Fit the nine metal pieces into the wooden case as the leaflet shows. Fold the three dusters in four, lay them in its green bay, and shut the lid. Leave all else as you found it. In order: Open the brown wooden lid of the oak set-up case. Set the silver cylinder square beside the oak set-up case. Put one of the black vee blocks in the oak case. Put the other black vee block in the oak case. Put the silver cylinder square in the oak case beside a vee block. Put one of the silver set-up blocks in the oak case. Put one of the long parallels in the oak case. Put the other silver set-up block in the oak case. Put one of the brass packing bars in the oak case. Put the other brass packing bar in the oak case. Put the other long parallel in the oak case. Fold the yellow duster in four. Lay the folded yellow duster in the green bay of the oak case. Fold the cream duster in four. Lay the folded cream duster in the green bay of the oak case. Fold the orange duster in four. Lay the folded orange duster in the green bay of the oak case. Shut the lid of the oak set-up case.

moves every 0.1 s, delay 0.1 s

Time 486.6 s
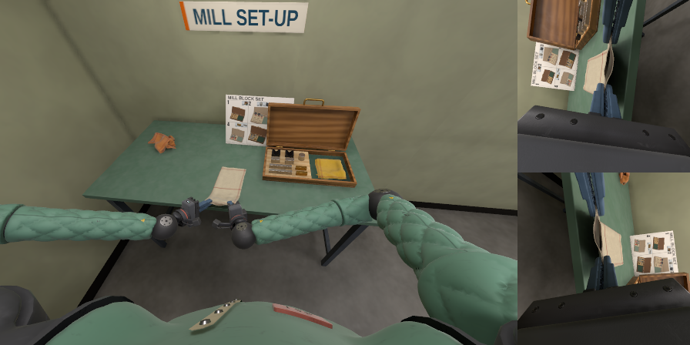C547 R467668360462541583497410543003e611630331 L446668362554541574488590459003e317578286 E503547

R502479508489500501500 L502480508489500501500e499480506
R502480508489500501500 L502479508489500501500e500477509
R502480508489500501500 L502480508489500502500
R502480508489500501500 L502480508489500502500
R502480507489500501500 L503480508489500501500e502478511
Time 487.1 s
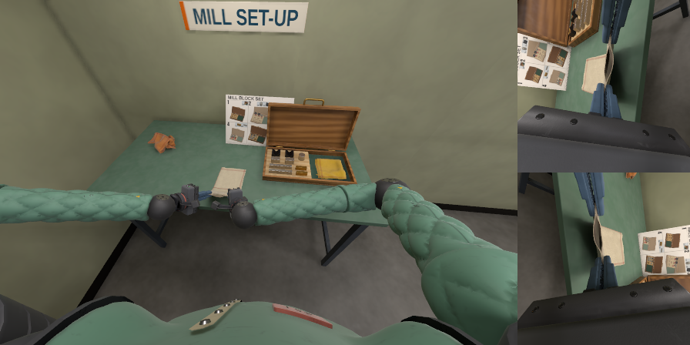C547 R468658364462556574498420560003e614622336 L447658366553556564486580442003e317566289 E503547

R502480508489500502500 L503480508489500501500e502480510
R503481508489500502500 L502481507489500501500e504481511
R503481508489500501500 L502480507488500502500e506479514
R503480508489500501500 L503481508488500502500e506480515
R503481509489500501500e502488505 L504481508489500501500e507480515
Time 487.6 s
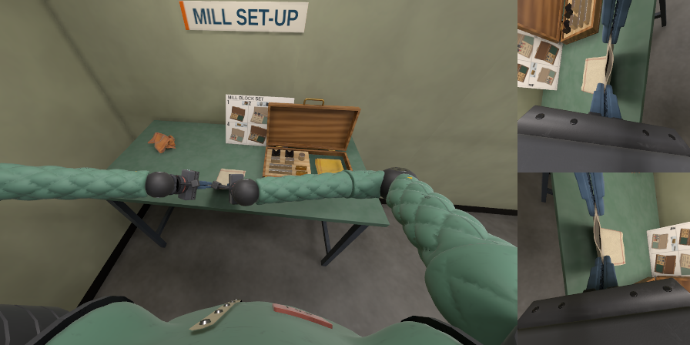C547 R469649368460568561500433574003e616613340 L447649371552568552484567427003e317556292 E503547

R503480509489500501500e502481509 L504481508489500501500e507481515
R503481508489500501500e502478511 L503481508489500501500e508483515
R504478510489500501500e502478509 L504479509489500501500e508485515
R505476512489500501500e503481507 L505476511488500501500e508491515
R506473514489500501500e503479507 L507473513488500502500e509495515
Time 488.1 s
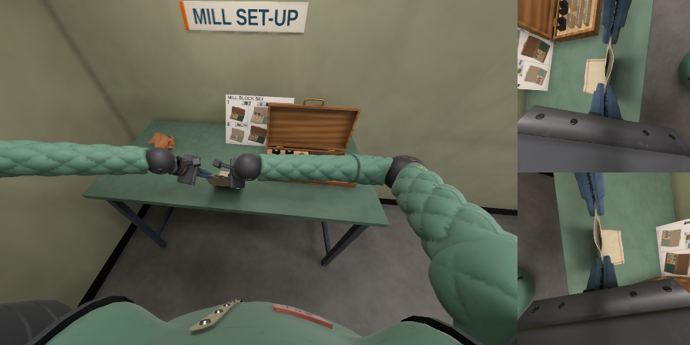C547 R470639374459578547501449586003e618603344 L449639376551578537483551416003e320547297 E503547

R507470515489500502500e503478507 L508470515489500502500
R508470516489500502500 L509470515489500501500
R509472515489500501500 L509471515489500501500
R509470516489500501500 L509471515489500501500
R508470516489500501500 L509470515489500501500
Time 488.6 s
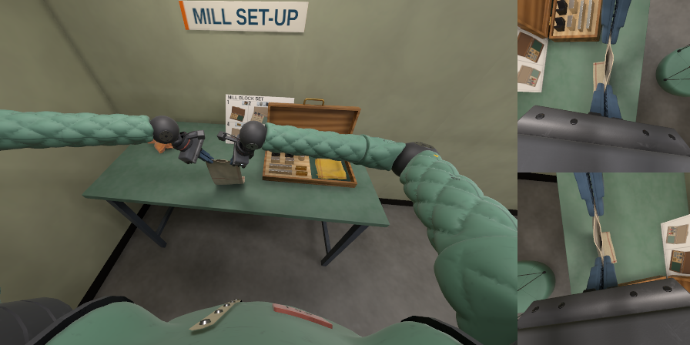C547 R474625382457585531502467594003e621592346 L452625384549585521482533407003e324542304 E503547

R509472515489500501500 L509472515489500501500
R510472515489500501500 L510471515489500501500
R511472515489500502500 L512473514489500502500e520487527
R514474513489500502500 L514474513489500502500e522487528
R517475512490500501500 L517475512490500501500e525487529
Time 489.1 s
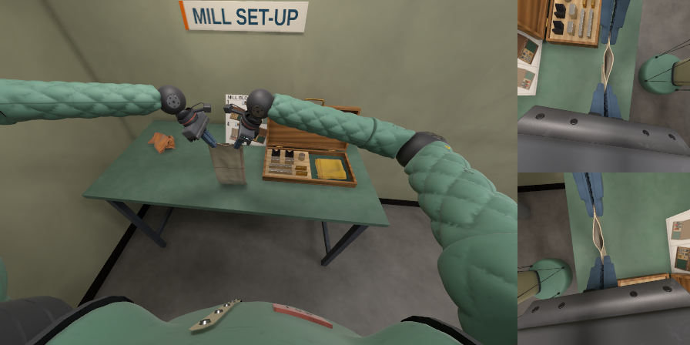C547 R478611390455588513502486599003e622584348 L457611392547588503481514403003e332535314 E503547

R522475511493500500500 L522475511493499501500
R524474510496500500500 L525474510496500501500
R518483505 L518482505
R508493501 L508492500500500500500
hold
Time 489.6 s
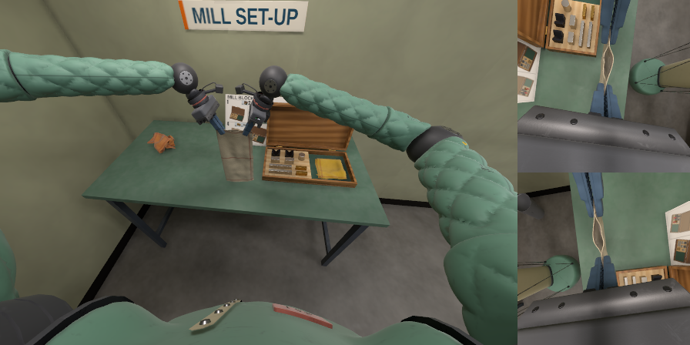C547 R487601395455589505502496600003e626578346 L466601397545589495481504402003e340528324 E503547

L499499499
hold
hold
R503499499 L503499499
L503499499
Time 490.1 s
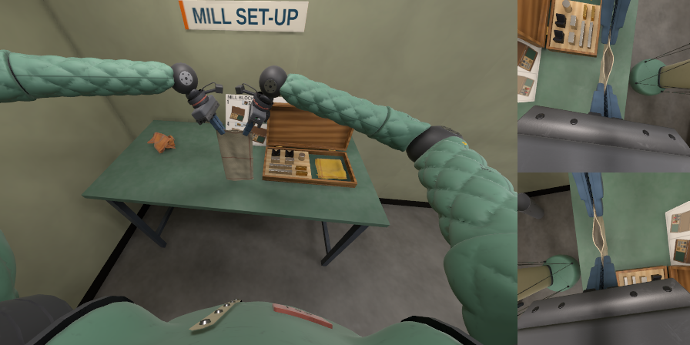C547 R487601395455589505502495600003e627578346 L466601397546589496482505402003e341528324 E503547

hold
hold
hold
hold
R515491502 L515490502499500500500
